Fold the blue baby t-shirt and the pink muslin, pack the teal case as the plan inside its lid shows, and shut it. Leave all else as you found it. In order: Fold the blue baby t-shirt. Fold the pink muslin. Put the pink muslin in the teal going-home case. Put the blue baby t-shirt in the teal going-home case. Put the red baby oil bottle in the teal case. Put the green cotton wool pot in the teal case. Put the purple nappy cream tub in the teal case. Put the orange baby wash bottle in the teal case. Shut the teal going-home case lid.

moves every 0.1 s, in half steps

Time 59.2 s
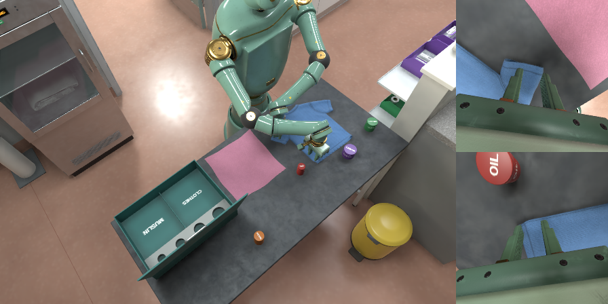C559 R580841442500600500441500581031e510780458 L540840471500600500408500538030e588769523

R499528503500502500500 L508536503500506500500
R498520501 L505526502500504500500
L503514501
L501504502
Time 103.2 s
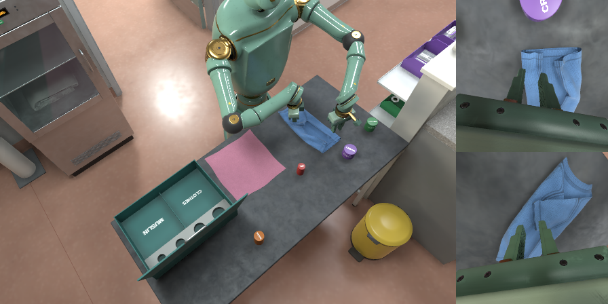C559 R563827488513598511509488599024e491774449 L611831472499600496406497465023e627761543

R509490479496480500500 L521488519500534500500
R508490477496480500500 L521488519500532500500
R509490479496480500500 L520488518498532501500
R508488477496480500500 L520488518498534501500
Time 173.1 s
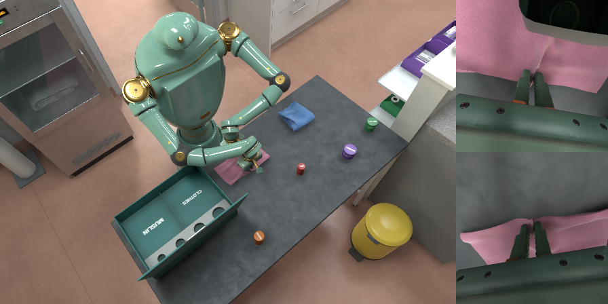C559 R505848433496600505422500437006e436792422 L489848453505600494421500438009e543771496

hold
R497506499501500502495 L501506502501498502495
L500504500500498500495
L501506502502500499500
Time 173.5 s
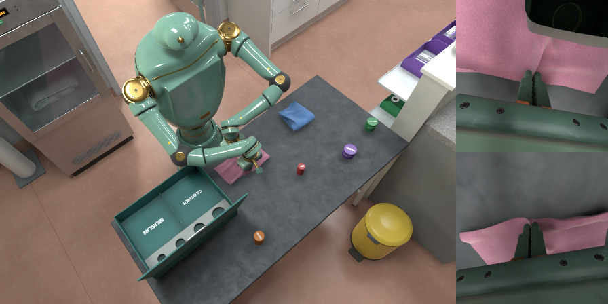C559 R505848433496600505422500437002e436792422 L489848453504600495422500438003e543771496

hold
hold
hold
hold
hold
hold
hold
hold
hold
hold
hold
L501504502
hold
L501506502
hold
hold
L501506502500500500500
R498508501
hold
R498506501
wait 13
R498508501
hold
R498506501
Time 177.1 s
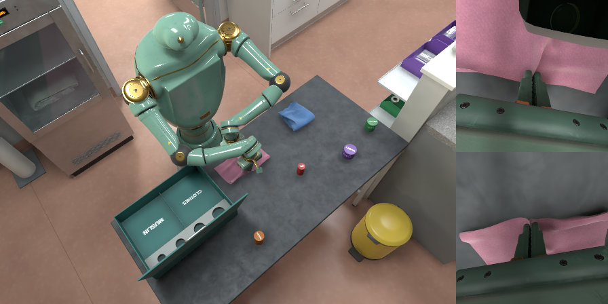C559 R505848433496600505422500437002e436792422 L489848453504600495422500438003e543771496

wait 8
R498508501
hold
R498506501
hold
hold
hold
hold
R500500500 L501498502
R500494500 L501492502
R500482500 L500480500
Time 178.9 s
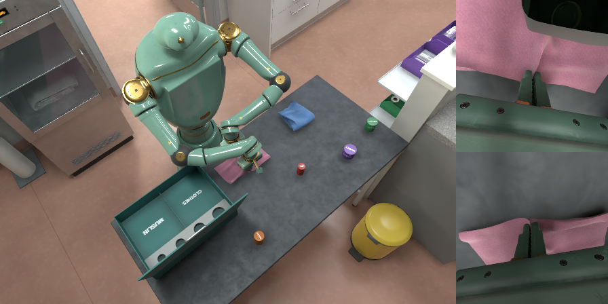C559 R505848433495600506422500437002e436791422 L489847453504600495422500438003e543770496

R497472499 L500472500
R499466498 L498468501
R500468500 L498470501
R500468500500502500500 L500468500
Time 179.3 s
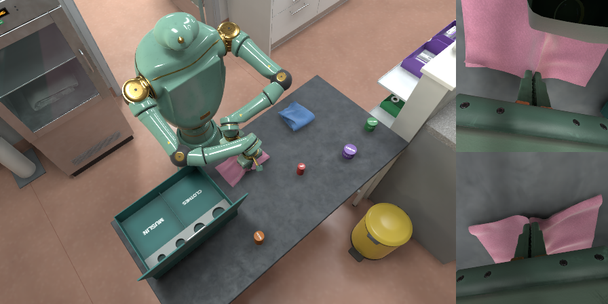C559 R505841432495600506422500437002e437788420 L489841453504600495422500438003e544766495

R499470498 L500468500
R500470500 L498468501
R500470500 L500472500
R500474500 L501476502
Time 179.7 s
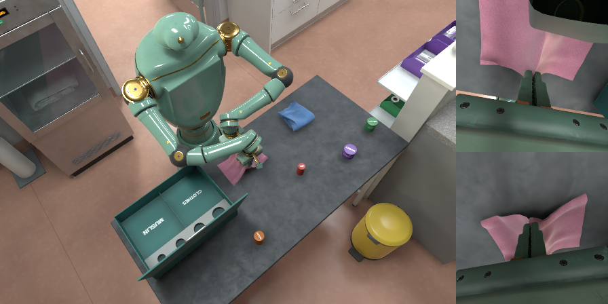C559 R505835432496600505422500438002e437785418 L490835452504600495422500438003e545761495

R500482500 L499482503
L498490501
hold
L500500500
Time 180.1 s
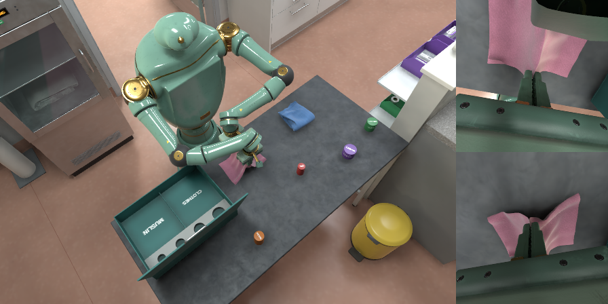C559 R506833432495600505422500438002e437783417 L489832453504600495422500438003e545759495

hold
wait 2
R498488501 L500490500
R498476501 L498476501
R500464500 L499462503
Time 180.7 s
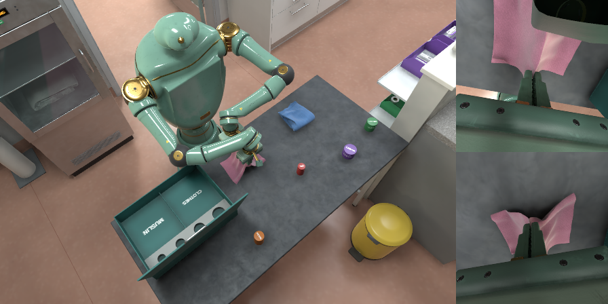C559 R505830432495600505422500438002e437782417 L489829453504600495422500438003e545758495

R501454502 L499454503
R500448500 L500450500
R500448500 L500450500
R500450500 L498450501500498500500
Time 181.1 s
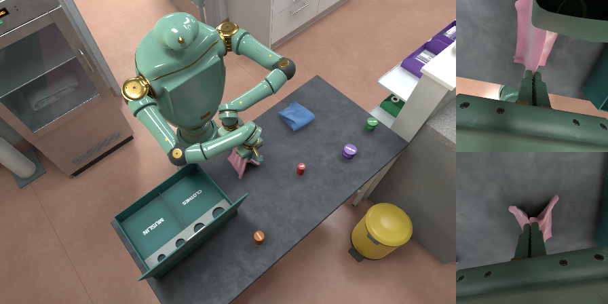C559 R506819432496600505422500438002e438775414 L490819453504600495422500438003e546750495

R498450501 L499450503
R498450501 L499450503
R500450500 L500448500e502472506
R501448502 L500448500e503470507
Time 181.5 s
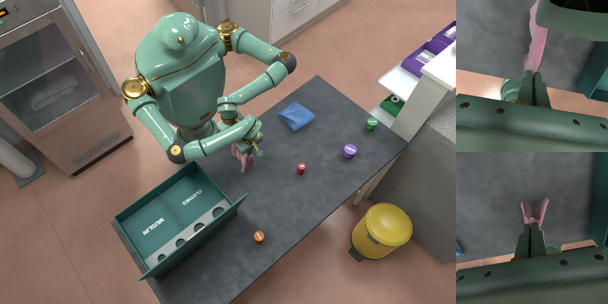C559 R506809432496600505422500438002e439767412 L490808453504600495422500437003e546742496

R501448502 L500450500
R500448500 L498450501
R500450500 L498450501
R500450500 L498448501
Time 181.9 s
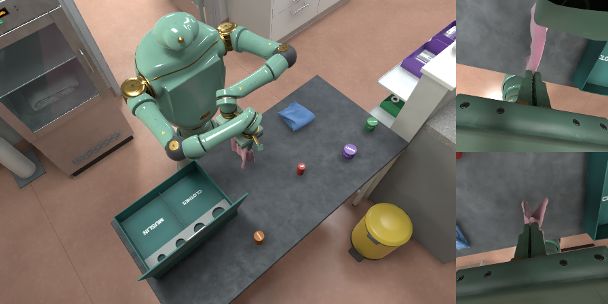C559 R506798432496600506422500438002e440759411 L490798453504600495422500437003e545735497

R498452501 L499450503
R498460501 L499460503
R500470500 L500472500
R500484500 L500484500
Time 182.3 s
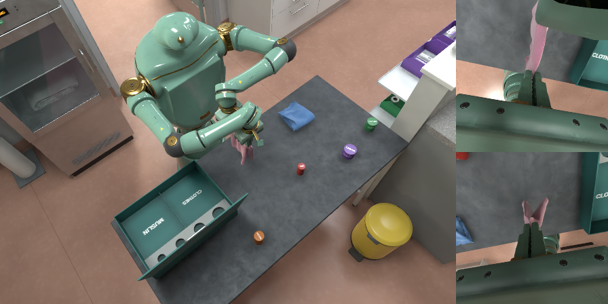C559 R506790432495600506422500438002e440752410 L490790452504600495422500437003e545728498

hold
hold
hold
hold
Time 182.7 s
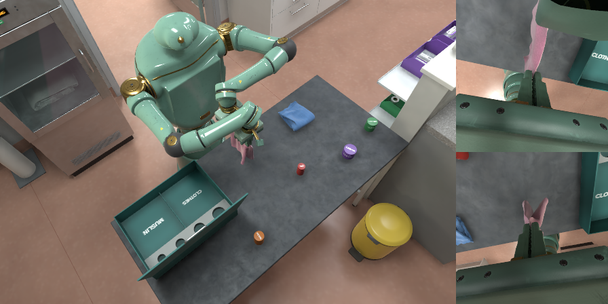C559 R506790432495600506422500438002e440751410 L490790453504600495422500437003e545728499

hold
hold
hold
hold
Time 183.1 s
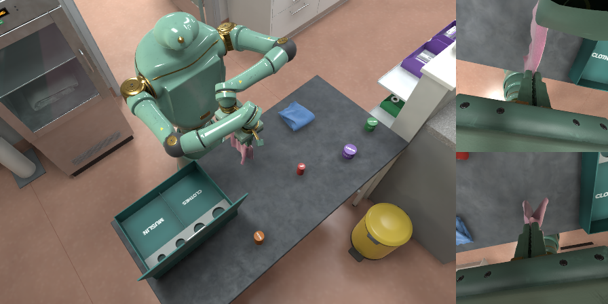C559 R506790432495600506422500438002e440752410 L490790453504600495422500437003e545728499

hold
hold
hold
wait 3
B500497500
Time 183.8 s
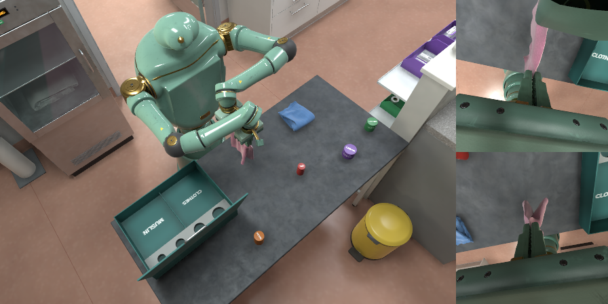C559 R506790432495600506422500438002e440752410 L490790453504600495422500437003e545728499

B500492500
B500485500
R497498499 B500477500
B500470500
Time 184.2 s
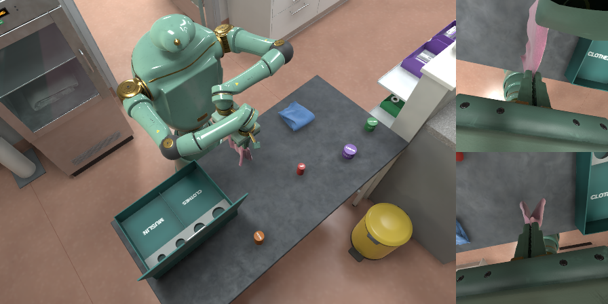C559 R501790428495600505422500438002e436751407 L485790449504600495422500437003e540728495

B500464500
B500458500
B500452500
B500447500
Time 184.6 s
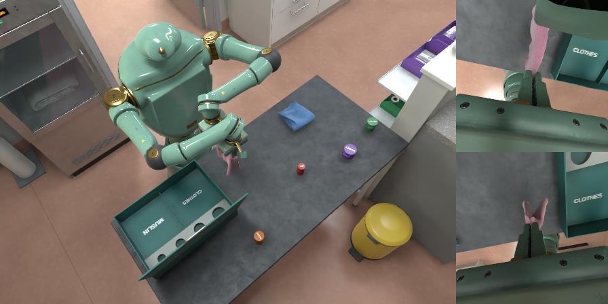C559 R488790418495600505422500438002e422751396 L472790438504600495422500437003e527728484

B501443500
B501440500
B500436500
B500436500
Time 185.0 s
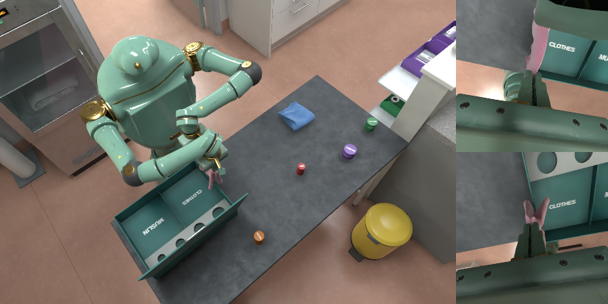C559 R468790402495600506422500438002e403751381 L452790422504600495422500437003e507728469

B500435500
B500436500
B500436500
B500438500
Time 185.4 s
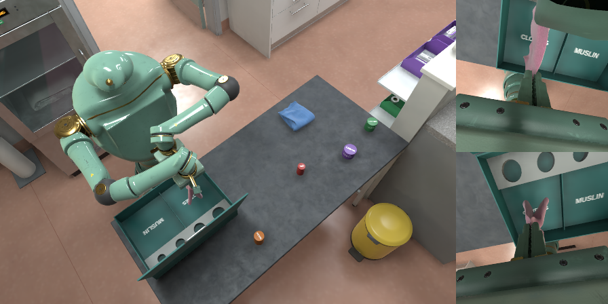C559 R447790385495600506422500438002e382751364 L431790406504600495422500437003e486728452

B500441499
B500446499
B500451500
B500456500
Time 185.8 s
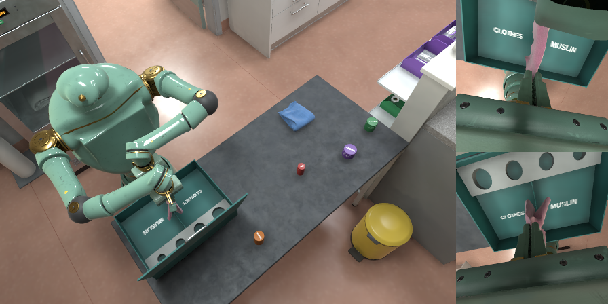C559 R429790370496600506422500438002e364751349 L413790391505600495422500437003e468728437

B501461500
B501468500
B500475500
B500482500
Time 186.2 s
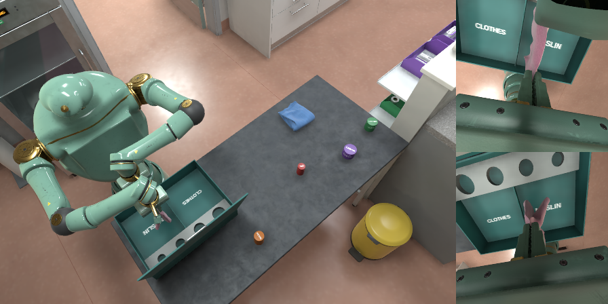C559 R419790362496600506422500438002e353751340 L402790383505600495422500437003e457728428

B500489500
hold
hold
hold
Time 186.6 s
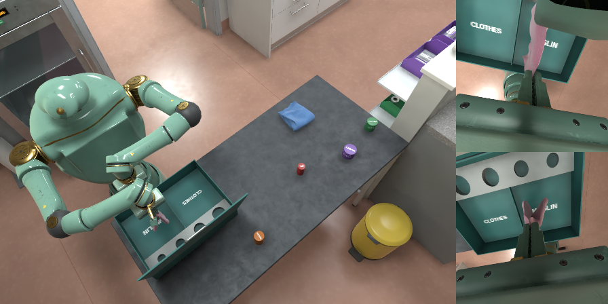C559 R416790360495600506422500438002e350751339 L400790381504600495422500437003e455728427

hold
hold
hold
hold
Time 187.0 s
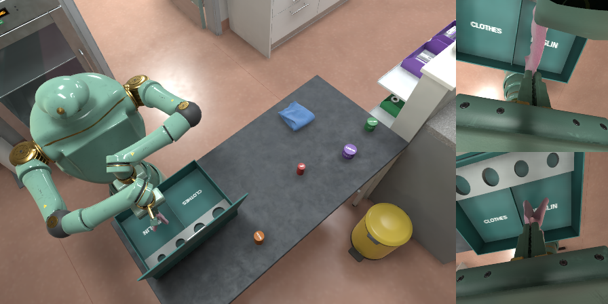C559 R416790360495600506422500438002e351751339 L400790381504600495422500437003e455728427

hold
hold
hold
hold
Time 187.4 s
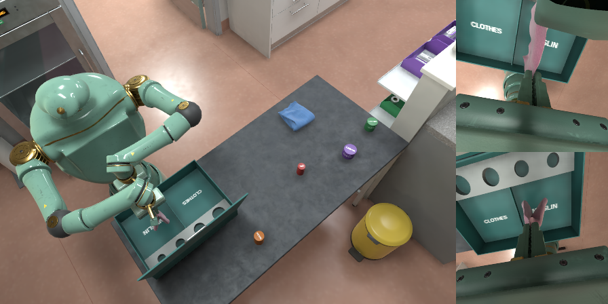C559 R416790360495600506422500438002e351751339 L400790381504600495422500437003e455728427

hold
hold
hold
hold
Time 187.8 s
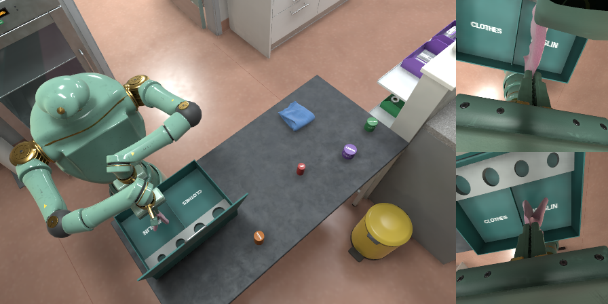C559 R416790360495600506422500438002e351751339 L400790381504600495422500437003e455728427

hold
hold
hold
hold
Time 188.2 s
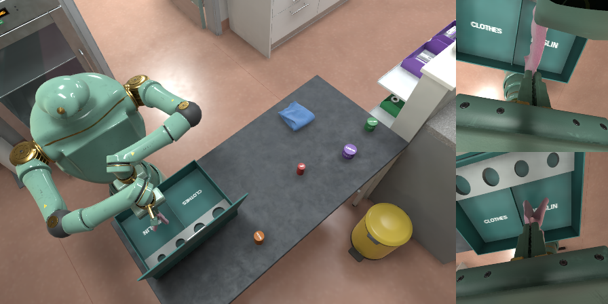C559 R416790360495600506422500438002e351751339 L400790381504600495422500437003e455728427

hold
hold
hold
hold
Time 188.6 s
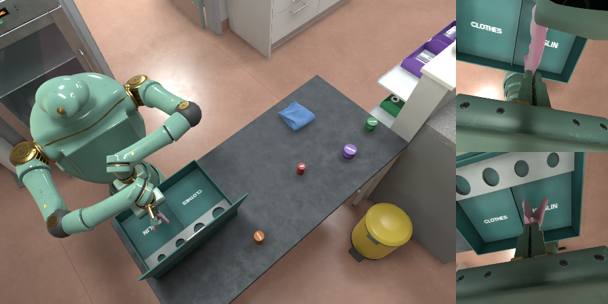C559 R416790360495600506422500438002e351751339 L400790381504600495422500437003e455728427

R491500495 L491500495
R483502490 L483502490
R471504482 L471504482
R464504476 L465504478
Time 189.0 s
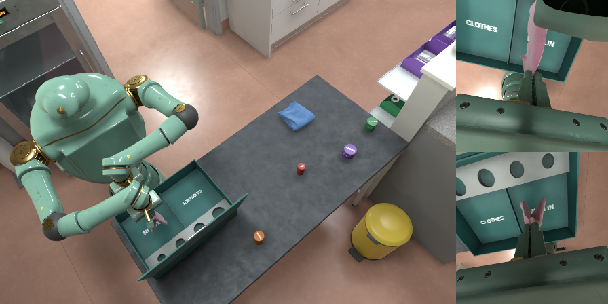C559 R412791357496600505422500438002e347752336 L396791378504600495422500437003e452728424

R461504475 L459506476
R461506475 L459506476
R461506475 L461506475
R461506475 L461506475
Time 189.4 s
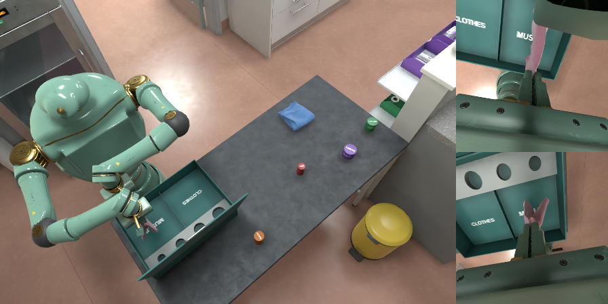C559 R404792352496600505422500438002e339753332 L388792372505600495422501437003e444728417

R464508476 L462508477
R467512479 L466512480e473516477
R476520484 L473522483
R481532486 L481530486
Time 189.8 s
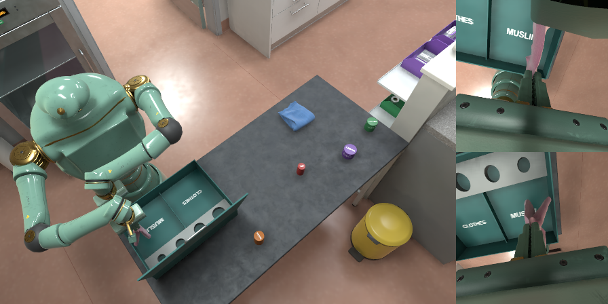C559 R398796347496600506422500438002e332756329 L381796368505600495422501437003e438731412

R485538489 L485536489
R485540491 L485538491
R482538488 L482540488
R480536482e474538500 L479538485
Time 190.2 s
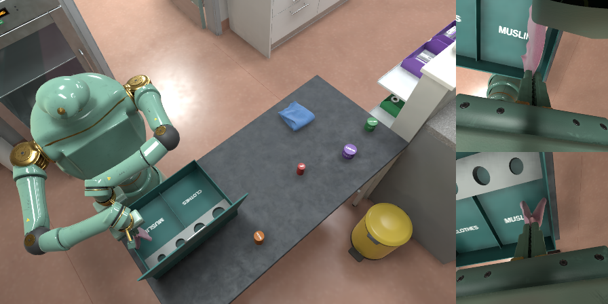C559 R395803345495600505422500438002e328762328 L378803366505600495422501437003e435736408

R477534481 L475536482
R478532483 L476532484
R481528486 L479526487
R487520490 L487518490
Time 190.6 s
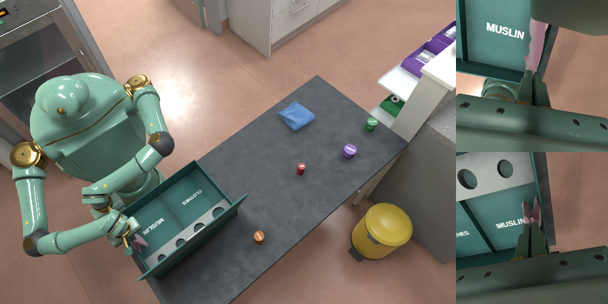C559 R390811341496600506422500438002e323769328 L373811362505600495422501437003e429741405

R497510499 L497512499498500501500
R508506508 L506508508
R514506514499500503500 L514506514497500503500
R520510516497500503500 L520508518e531516513
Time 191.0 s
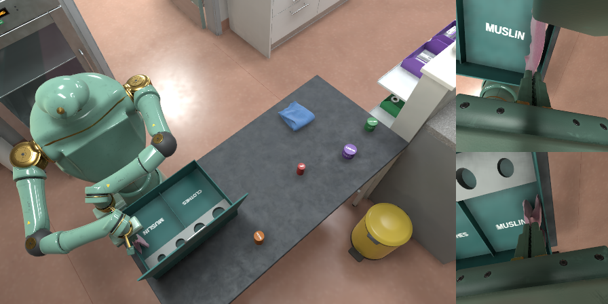C559 R391813343494600505422499438002e324770329 L375813363503600493422498437003e431743406

R523510519497500503500 L523510519497502503500e535516516
R523510519497498503500 L523510519497502503500
R520510518496498502500 L520510518497500503500
R520512518496500502500 L520514518497500503500
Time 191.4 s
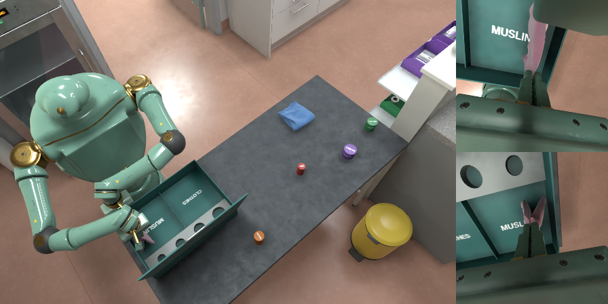C559 R396815346492600503422496437002e330771331 L379815367501600492422496438003e438745409

R520516516495500504500 L518516516498500505500
R520516516495500504500 L518516516498500505500
R517518515495500504500 L517518515498500505500
R514518514497500503500 L514518514497500503500
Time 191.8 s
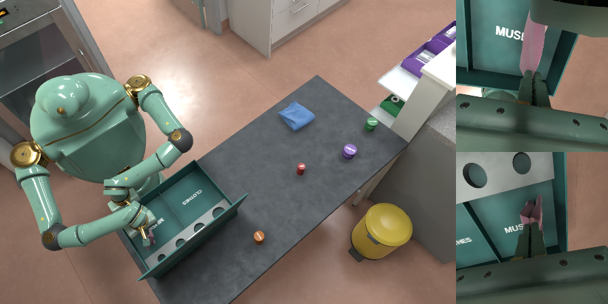C559 R400819349488599500422491438002e336772334 L384819370497599489422491438003e444749413

R508510510 L510510509
R503502503498500501500 L504502505498500501500
L498500501
hold
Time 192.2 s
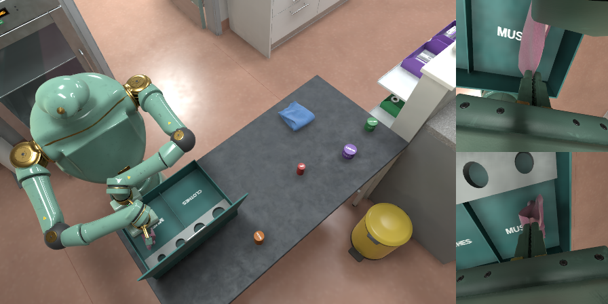C559 R401820350488599499422490438002e338772335 L385820371497599488422490438003e446750414

hold
hold
hold
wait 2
R504504505 L503502503
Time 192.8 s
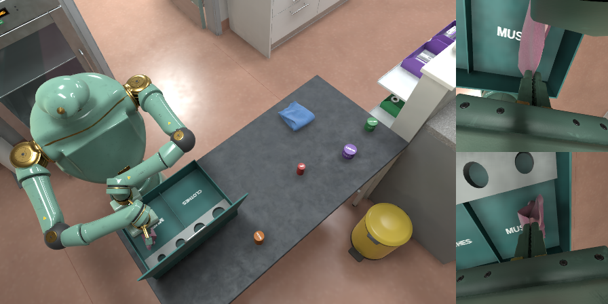C559 R401820350488599499422490438002e338772335 L384820371497599488422490438003e446750414

R508508508498500501500 L508508508499500503500
R511512511497500503500 L512514512497500503500
R514516514497500503500 L516516513497500503500
R517518515497500503500 L517516515497500503500
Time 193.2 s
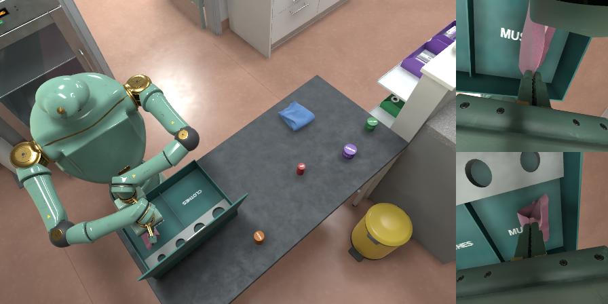C559 R404823352486599498423487438002e341773337 L387823373495599487422488439003e449753417

R517518515497500503500 L517518515498500505500
R517518515495500504500 L517520515496500506500
R517518515495500504500 L517518515
R517518515495498504500 L517518515497500503500
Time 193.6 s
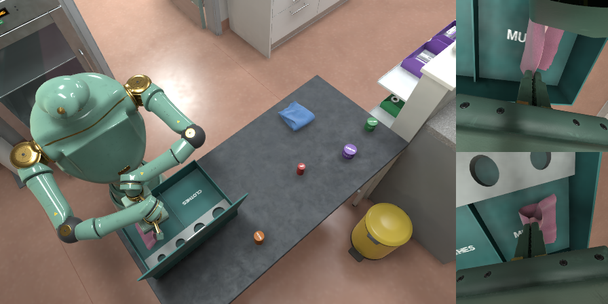C559 R407827355482598495423483438002e346775341 L391827376491598485422484439003e454757422

R516518513497498503500 L516518513495500504500
R516518513495500504500 L514520514496500506500
R514518514495500504500 L515520515496500506500
R514518514495500504500 L516518513495500504500
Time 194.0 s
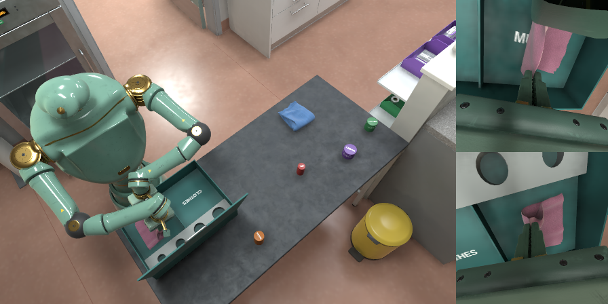C559 R411831358479597492424479438002e351776345 L394832379488597481423479439003e459761428

R516518513495500504500 L516518513495500504500
R516518513495500504500 L514518514496500506500
R516518513495500504500 L516520513496500506500
R514520514495500504500 L516520513495500504500
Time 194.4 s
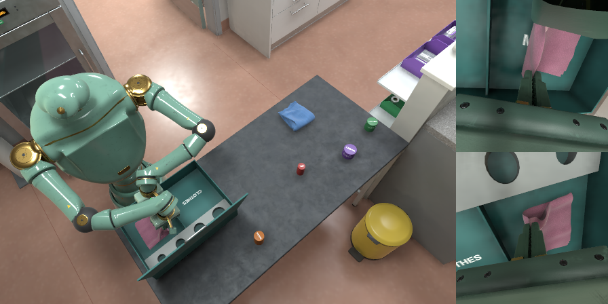C559 R414836361475596490425474439002e357777351 L398836381484596478424474440003e463766434

R514520514496500506500 L515520515495500504500
R516518513495498504500 L514518514496502506500
R516518513495498504500 L516520513496500506500
R516518513495500504500 L516520513496500506500
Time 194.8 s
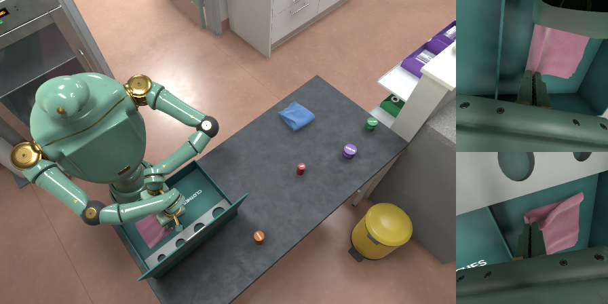C559 R417840363472595487426469440002e362779357 L401840384480595475425469441003e466770441

R514518514495500504500 L514518514495500504500
R512514512495500504500 L514514512497500503500
R508510510 L508510510497500503500
R506504504498500501500 L504506505
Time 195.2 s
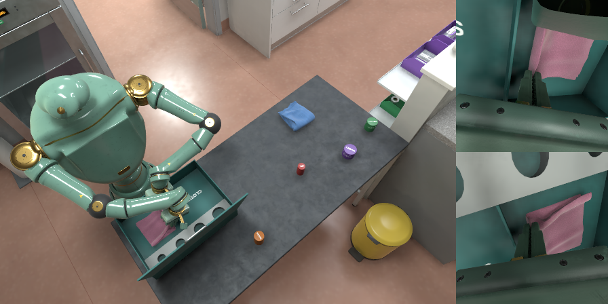C559 R420843365469594485427466440002e366779364 L403843386478594473426466442003e468772447

hold
hold
hold
R500498500500500500515 L500498500500500500508
R500500500500500500509
